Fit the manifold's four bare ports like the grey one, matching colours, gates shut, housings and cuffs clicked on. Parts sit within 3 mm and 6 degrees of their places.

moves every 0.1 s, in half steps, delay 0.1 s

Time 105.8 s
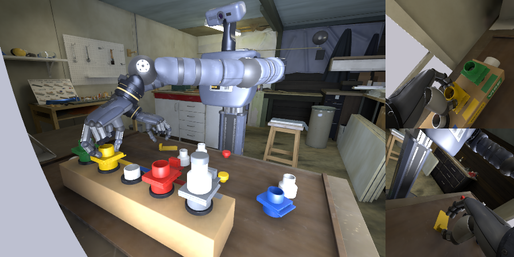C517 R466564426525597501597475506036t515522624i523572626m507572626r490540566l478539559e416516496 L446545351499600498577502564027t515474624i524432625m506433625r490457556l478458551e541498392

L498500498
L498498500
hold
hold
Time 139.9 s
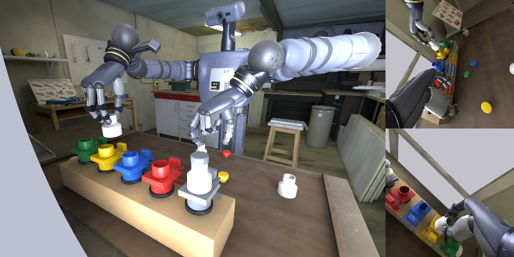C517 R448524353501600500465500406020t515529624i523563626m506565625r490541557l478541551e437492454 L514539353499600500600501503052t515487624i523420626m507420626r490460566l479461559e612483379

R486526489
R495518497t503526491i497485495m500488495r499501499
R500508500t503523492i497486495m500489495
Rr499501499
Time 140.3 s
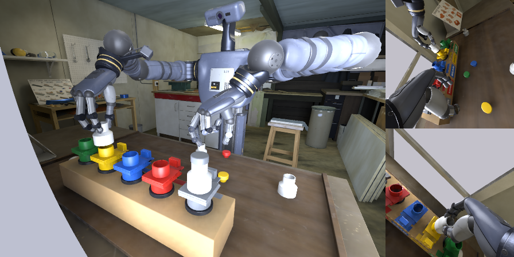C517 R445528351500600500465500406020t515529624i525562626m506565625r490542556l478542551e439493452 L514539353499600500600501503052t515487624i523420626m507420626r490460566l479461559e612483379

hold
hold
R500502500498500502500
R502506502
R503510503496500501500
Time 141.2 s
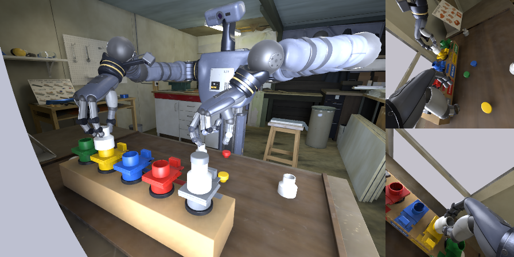C517 R446532351499600497465497406020t515528624i525562626m507565625r489543556l478542551e438496454 L514539353499600500600501503052t515487624i523420626m507420626r490460566l479461559e612483379

R500510502
R500510502
R500512500
R500510500
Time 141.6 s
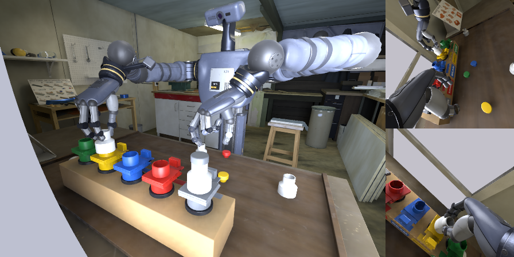C517 R446533351499600497465497406020t515528624i525562626m506564625r489543556l478542551e438497454 L514539353499600500600501503052t515487624i523420626m507420626r490460566l479461559e612483379

hold
R500500500
hold
hold
R500506500
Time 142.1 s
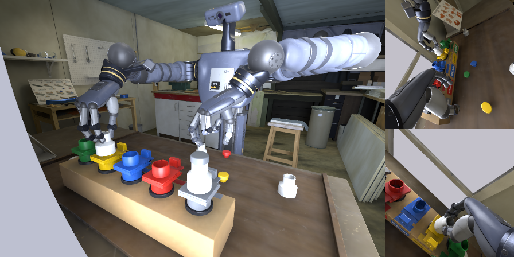C517 R446535351499600497465497406020t515528624i525562626m506564625r489543556l478542551e438498454 L514539353499600500600501503052t515487624i523420626m507420626r490460566l479461559e612483379

R500512500
R500518500
R500522500
R500532500t505528490i496484494m500488495
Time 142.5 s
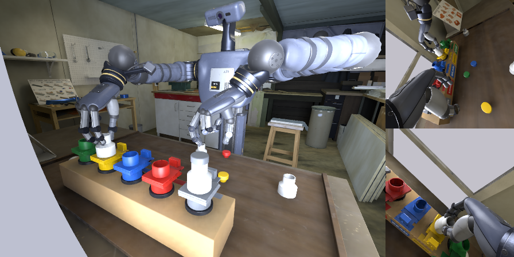C517 R446536351499600496465496406020t515528624i525562625m506564625r489543556l478542551e438499454 L514538354499600500600501503052t515487624i523420626m507420626r490460566l479461559e612483379

R498540500t506531488i496483493m500486494
R498548500t504534485i496482493m500485493
R498554500
R498554502m499486495
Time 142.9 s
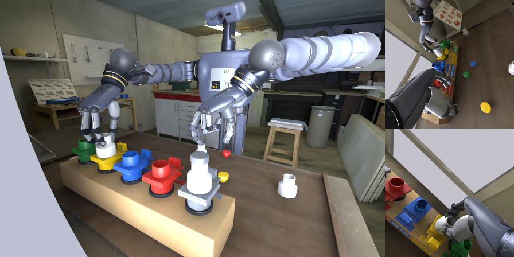C517 R446537351499600494465494406019t516528624i524562625m506563623r489543556l478542551e438500454 L514538354499600499600501503052t515487624i523420626m507420626r490460566l479461559e612483379

R498550502t503534486i497483494
R496536499e500504500
R496522499
R496510499
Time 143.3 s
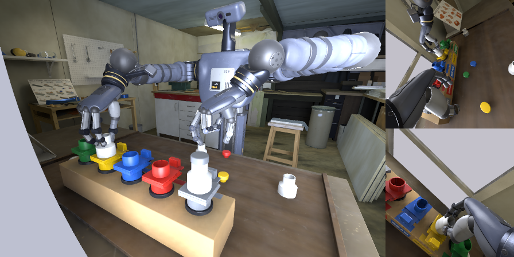C517 R446537351499600494465494406019t515529624i524562625m505564624r489543556l478542551e438500454 L514538354499600499600501503052t515487624i523420626m507420626r490460566l479461559e612483379

R496502499
R498502500
R498502502
hold
hold
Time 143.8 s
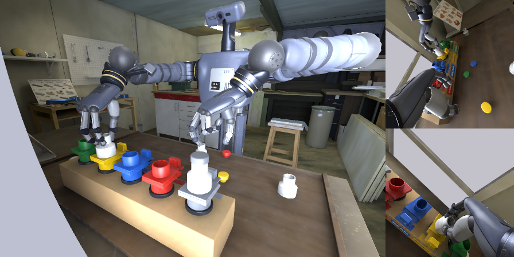C517 R446537351499600496465496406019t515528624i524562625m505564624r489543556l478542551e438499454 L514538353499600500600501503052t515487624i523420626m507420626r490460566l479461559e612483379

R498502500t503526491i498487496m501489496 L499504516500494500500
R498500500t501509498i499495499m500496499 L497510534500486500500
Rt500499500i500501500m500501500 L495516558498474498500
R500498500t500498500i499502500m499502500 L495522581500464498500
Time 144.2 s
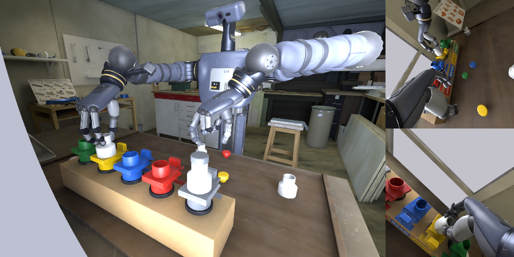C517 R446537351499600496465496406021t515527624i525562626m505564625r489543556l478542551e438498454 L513540358499600499599501511052t515487624i523420626m507420626r490460566l479461559e613482379

R500492502t500498500i500504500m500504500 L494526595500460500500
R500482502t500497500i500504500m500504500 L493528597500460500500e493516494
R497470503t500490500i500514500m500512501r500500503l500499504 L493530599500456500500e476540487
R494456507t500488500i500515500m501513501r500499503l500499503 L493536605500450500500
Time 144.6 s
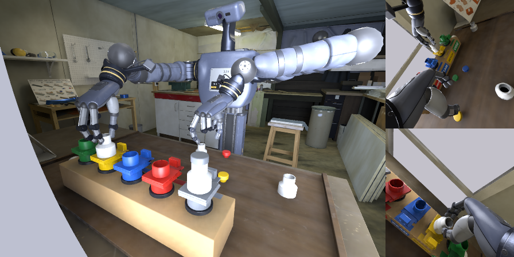C517 R446535351499600497465497406027t515524624i524566626m505567625r489543556l478542551e438497454 L512545376501600499594500535052t515487624i523420626m507420626r490460566l479461559e614480380

R483456523t500491500i499511500r501498507l501498506 L491536607500450500500
R460470551t500496500m501504500r500499503l500500503 L490534602500454502500
R441496575m501501500r500500502l500501503 L491532586500462502500
R431518589502500498500r500500502l500500502e434512586 L493528560500474500500
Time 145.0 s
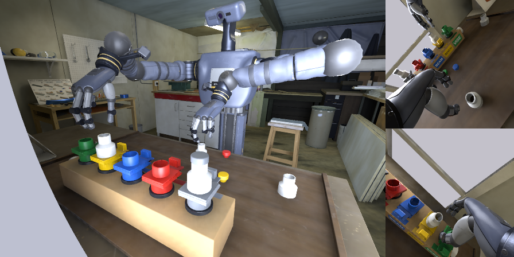C517 R440527358499600497465496406052t515513624i524580626m506580626r490541562l478540556e433494459 L510553401500600499574501568052t515487624i523420626m507420626r490460566l479461559e599488376

R430534593e439518591 L497522534502484498500
R433542592r500500502e447520595 L501514515502492500500
R435548590r500500502l501500501 L501508504500496500500
R435552590502500498500r500500502l501500501 L502504502
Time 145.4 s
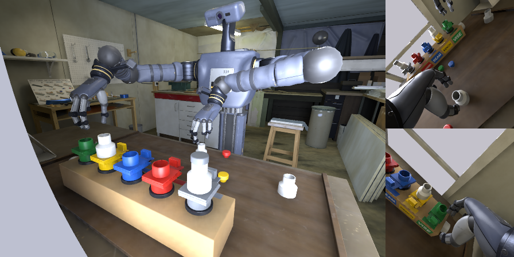C517 R426533376499600497465497406052t515513624i523580626m506580626r490541563l478540558e419498478 L509557407499600499566501575052t515487624i523420626m507420626r490460566l479461559e587492375

R434556588
R434558586r500499501l500499501
R439558581
R447556574502500500500
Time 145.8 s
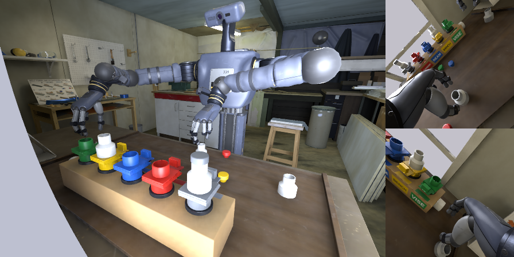C517 R410547397500600498465498406052t515513624i523580626m506580626r490540566l479539559e413504499 L509558408500600499566501576052t515487624i523420626m507420626r490460566l479461559e587493375

R456550560
R469538540e498498536
R482526525e500498520
R492514510
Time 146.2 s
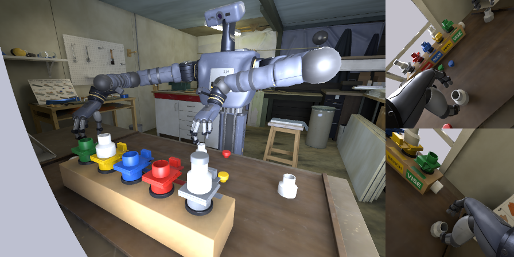C517 R402556409500600499465499406052t515513624i523580626m506580626r490540566l478539560e412506512 L509557408500600499566501576052t515487624i523420626m507420626r490460566l479461559e587493375

R497508503
hold
hold
hold
L500510500t500495500i500505500m500506500
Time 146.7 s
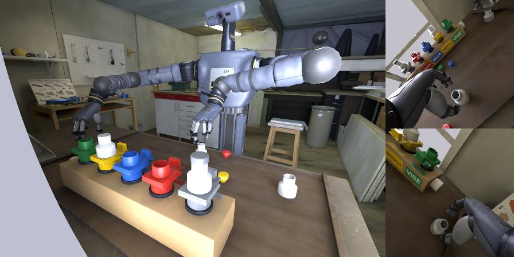C517 R401558410500600499465499406052t515513624i523580626m506580626r490540566l478539560e412506513 L510558408500600499566500576052t515487624i523420626m507420626r490460566l479461559e587493375

L500522500
L500528500t500495500i500505500m500506500
L500526500t500496500i500506500m500506500e494508501
L500520500t500496500i500506500m500506500e496508501
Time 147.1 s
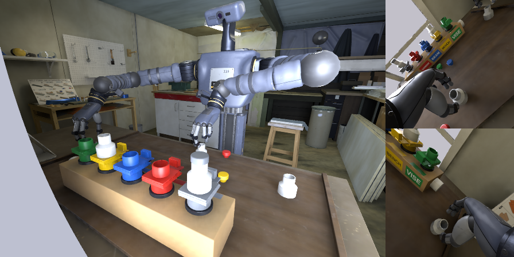C517 R401558410500600499465499406052t515513624i523580626m506580626r490540566l478539560e412506513 L509561408500600499566500576043t515483624i523424626m507426626r490460566l479461559e586495375

L500514500t500496500i500506500m500506500e498510502
L500508500t499496500i500507500m500506500e500506500
Lt499496500i500506500m500506500
Lt500496500i500507500m500506500
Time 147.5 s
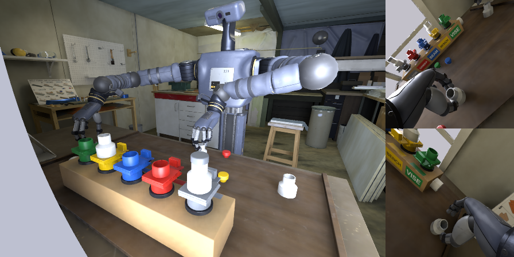C517 R401558410500600499465499406052t515513624i523580626m506580626r490540566l478539560e412506513 L509565408500600499566501576031t515478624i523432626m507433626r490460566l479461559e586497375

R500500500 Lt500495500i500507500m500506500
Lt500499500i500507499m500506499
L500498500t501487497i499507498m499506497r500500499l500500499
L500490500t503473491i498511495m499511494r500500497l500500497
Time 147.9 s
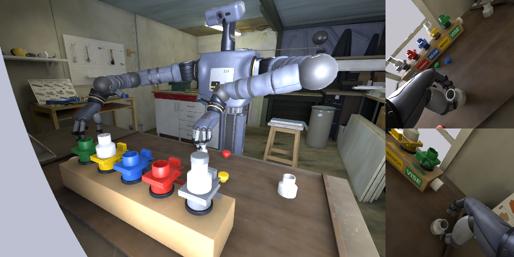C517 R401558410500600499465499406052t515513624i523580626m506580626r490540566l478539560e412506513 L509565408500600499566501576023t515477625i524438626m507439626r490460566l479461559e586497375

L497478495t504462485i497515493m499514492l501500497
L486464479i497516493r500500497
L474452460i497518493m499517492r500500497l501499498
L460442438i497519493l501499498e508454502
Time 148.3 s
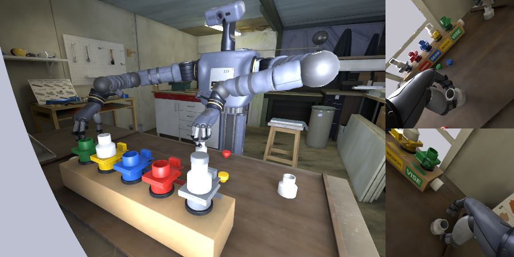C517 R401558410500600499465499406052t515513624i523580626m506580626r490540566l478539560e412506513 L508560406500600499566501576020t515473624i523438625m506439625r490460563l479461556e586494375

L449436423r500500497l500500498
L443434416r500500497l500500498
L443436414
L442438411r500499498l500499498e483470504
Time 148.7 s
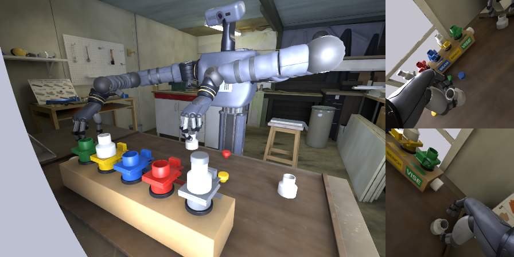C517 R401558410500600499465499406052t515513624i523580626m506580626r490540566l478539560e412506513 L498547390500600500565500576020t515473624i523438626m505439625r490460559l479460554e587485376

L440440409e472472506
L438440409e466478507
L438446409t503466486r499499499l500499499e459486508
L438450407e451490510
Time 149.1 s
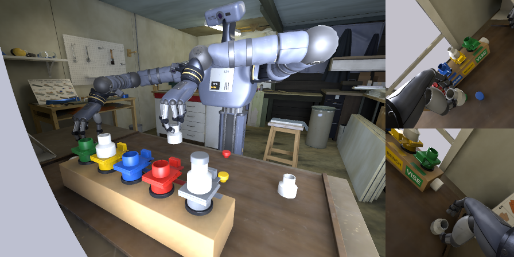C517 R401558410500600499465499406052t515513624i523580626m506580626r490540566l478539560e412506513 L487536373500600500566500576020t515473624i523438626m505439625r491459558l479459552e581480377

L439456405e440494513
L440468407r500499499e433504516
L443482414e430514520
L459506436e439514517
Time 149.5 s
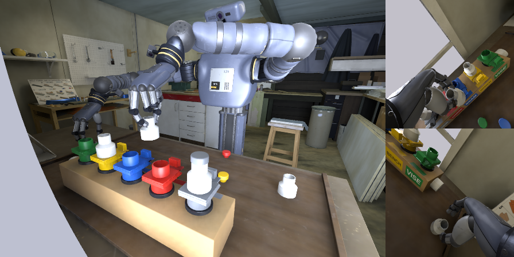C517 R401558410500600499465499406052t515513624i523580626m506580626r490540566l478539560e412506513 L473525352500600500566500575020t515473624i523438626m505439625r490459557l478458551e568478380

L474522460e461518512
L490524481
L497518495
L500508500
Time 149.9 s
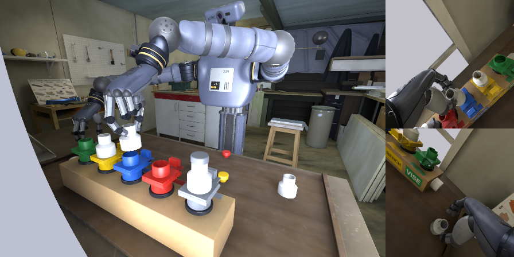C517 R401558410500600499465499406052t515513624i523580626m506580626r490540566l478539560e412506513 L465527340500600500566500575020t515473624i523438626m505439625r490458556l478458551e559482382

hold
hold
L500502500500500502500t502466486r500499499
L500506498
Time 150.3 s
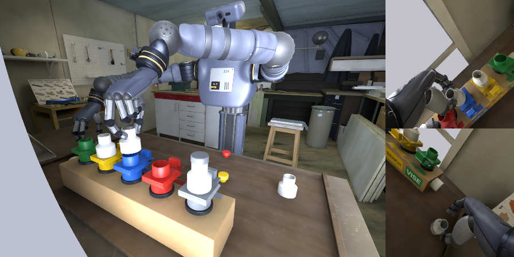C517 R401558410500600499465499406052t515513624i523580626m506580626r490540566l478539560e412506513 L465528340500600499565500576020t515473624i523438626m505439625r490458556l478458551e559483382

L501510496499500504500
L500510498499502504500
L500510498
L500510500
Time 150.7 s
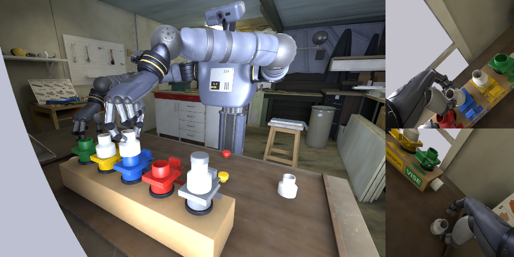C517 R401558410500600499465499406052t515513624i523580626m506580626r490540566l478539560e412506513 L465530339498600499566502575020t514473624i523438626m505439625r490457556l478458551e560484381

L500510500
L500510500
L500512500
L502512500
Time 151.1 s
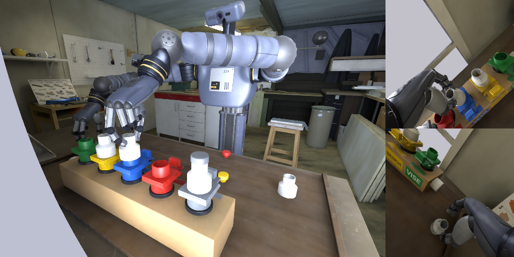C517 R401558410500600499465499406052t515513624i523580626m506580626r490540566l478539560e412506513 L465532339498600499566503575020t514473624i523438626m505439626r490457556l478458551e560485381

L502510500
L500508500
hold
hold
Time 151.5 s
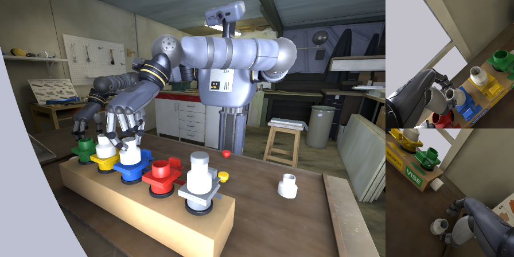C517 R401558410500600499465499406052t515513624i523580626m506580626r490540566l478539560e412506513 L465535339498600499566502575020t514473624i523438626m505439626r490457556l478458551e560486381

hold
L502506500
L502512500
L500518500
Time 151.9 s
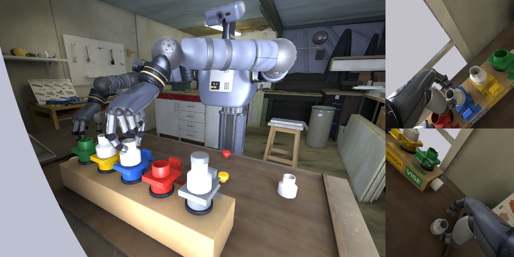C517 R401558410500600499465499406052t515513624i523580626m506580626r490540566l478539560e412506513 L465536339498600499566503575020t514473624i523438626m505439626r490457556l478458551e560487381

L500524500
L500532498
L500542498
L500550498t505466487
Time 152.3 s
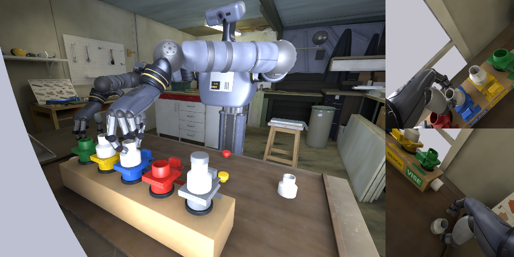C517 R401557410500600499465499406052t515513624i523580626m506580626r490540566l478539560e412506513 L465537339496600498566504575019t513473624i523439626m505439625r490457556l478458551e560488381

L502556498
L502556498
L502552498
L500536498e498502502
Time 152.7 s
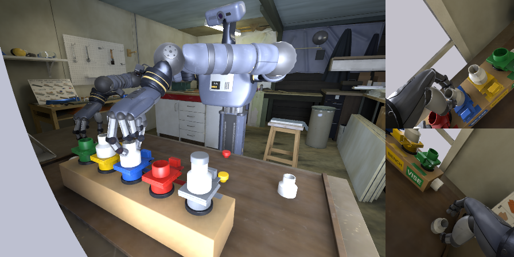C517 R401557410500600498465498406052t515513624i523580626m506580626r490540566l478539560e412506513 L465538339496600497566505575019t514473624i523439625m505439625r490457556l478458551e560489381

L500522498e500496502
L502510498
L502502498
L502500498
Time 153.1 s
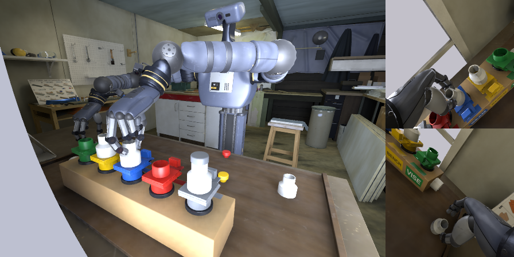C517 R401558410500600499465499406052t515513624i523580626m506580626r490540566l478539560e412507513 L465537339497600498566503575020t514474624i523439625m505440625r490457556l478458551e560487381

hold
hold
R502510500t500505500i500495500m500495500 Lt502481495i499509497m500509496
R502522500 L502500500t500501500i500501500m500501500
R502528500t500505500i500495500m500495500 Lt500502500i500499500m500499500
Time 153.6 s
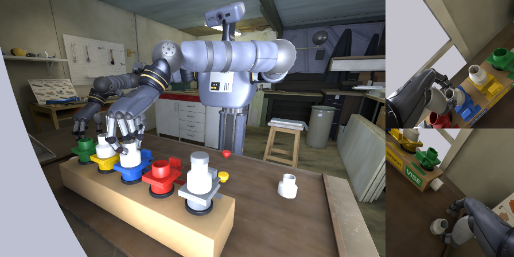C517 R401558410500600499465499406050t515514624i523579626m506579626r490540566l478539560e412507513 L465537339497600499566503575020t514474624i523439626m505440625r490457556l478458551e560487381

R500526500t500504500i500494500m500495500 L502498500t500502500i499497500m500497500
R500522500t500504500i500494500m500495500 L502488500t500503500i499496500m500496500
R500514500t500504500i500494500m500495500 L502474500t500506500i500491500m500491500r500501502l500501501
R500506500t500504500i500494500m500495500 L502454502t501513500i500482499m500483500r500503503l500500503
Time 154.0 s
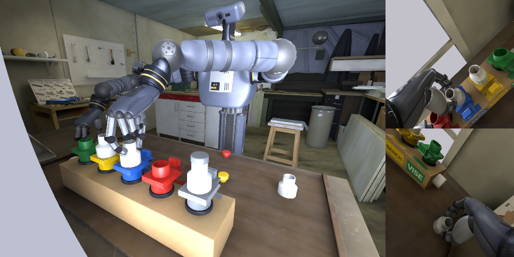C517 R401564410500600499465499406039t515519624i523572626m506573626r490540566l478539560e412509513 L465537339498600499566502575025t514476624i523436626m505437625r490457556l478458551e560487381

Rt500504500i500494500m500495500 L502440509t501510500i500485499m501485500r500502506l500502505
Rt500505500i500494500m500495500 L508444528t501506500i500491500r500501504l500501503
Rt500505500i500494500m500494500 L516464549l501503504
Rt499500500i500498500m500494500 L523504571500498498500r500500502l501501503e537482490
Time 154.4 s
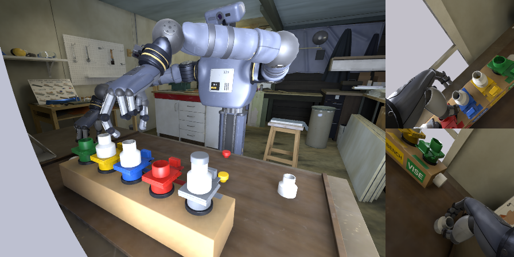C517 R401565410500600499465499406026t515524625i524564626m506566626r490540566l478539560e412509513 L466525342498600499566503575054t515488624i523419625m506420625r490460561l478460555e562482381

R502498500t500502499i500497499m500499499 L530542586l501501503e537494488
R500490498t501515496i499492497m500495497r500501499l501500499 L532570589500500498500r500500502
R501476494t503529491i498487495m499490495r500500497l501500497 L529584584r500500502l500500501
R511454476m499489495 L526592579502500498500r500500502
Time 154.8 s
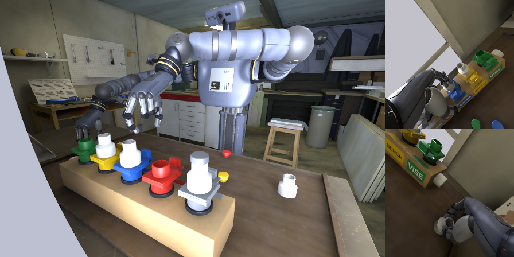C517 R401564410500600499465499406023t515525624i524562626m506563625r490540566l479539560e412509513 L472532359498600498566502576055t515488624i523418626m506419625r490460563l479461559e570481379

R522440458i498486495r500500497l501500497 L525596575503500497500r500500502e505534495
R532426437t503526491m500488495r500500497l501501497e501474439 L523594564
R539416423 L519586553
R545414416t504526491r500500497l500500498 L512570537
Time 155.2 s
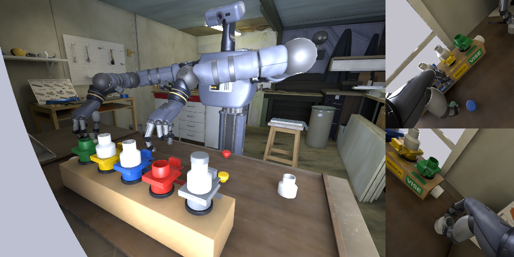C517 R405552401500600499465499406020t515527624i525562625m506563625r490540562l479539556e412505505 L477552375500600499565501576055t515488624i523418626m506419625r490460565l478461559e571488377

R545418414l500500498 L507550522
R546420410r500501497l500500498 L504530509
R547426408500500500500 L501516504
R549438406 L500506500
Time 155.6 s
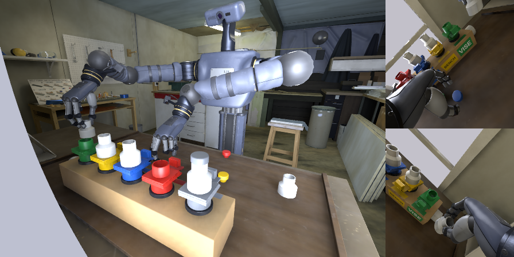C517 R415534382500600499465499406020t515527624i525562625m506563625r490540559l479540553e417499485 L479564381500600499566501575055t515488624i523418626m506419625r490460566l478461559e571495378

R548456410i496485495r499501499l500501499
R535488432t504528490i496484494e541482433
R522514458t505529489m500487494r500501499
R508522483t505533487i497481493m499485494r500501499l500501499 L500500502
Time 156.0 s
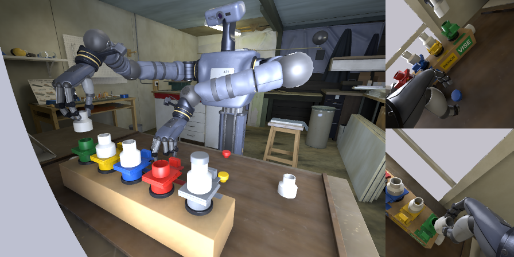C517 R425525364500600500465500406020t515527624i524562626m506563625r490541557l479541552e427493466 L479565381500600500566500575055t515488624i523418626m506419625r490460566l478461559e571495378

R501518496t505534486i497481492m499485493
R500508500r500501499
Rm500485493
hold
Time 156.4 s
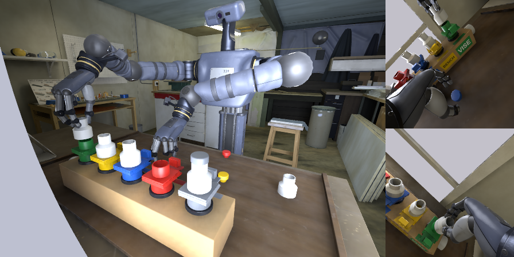C517 R426529362500600499465499406020t515528624i524562626m505562625r490542556l478541551e428495464 L479565381500600500566500575055t515488624i523418626m506419625r490460566l478461559e571495378

hold
hold
R500504500498500500500
R502510500495500497500
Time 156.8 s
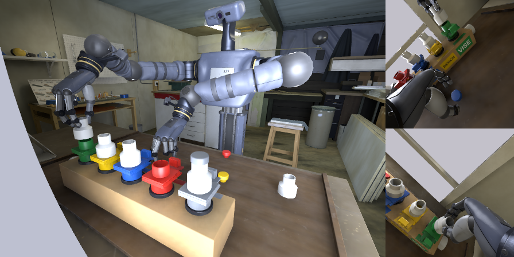C517 R426529362500600499465499406020t515528624i524562626m505562625r490543556l478542551e428495464 L479565381500600500566500575055t515488624i523418626m506419625r490460566l478461559e571495378

R502512502
R500510502
R498510500
R500512500
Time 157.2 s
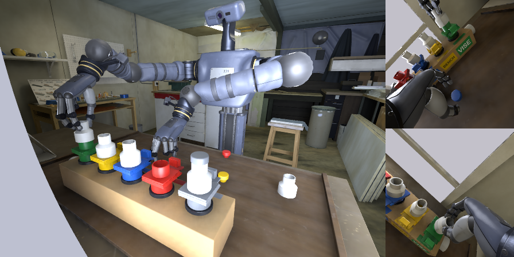C517 R426531362501600497465497406020t515528624i524562626m505562625r490543556l478542551e427496465 L479565381500600500566500575055t515488624i523418626m506419625r490460566l478461559e571495378

R500512500
R500510500
R500510500
R500510500
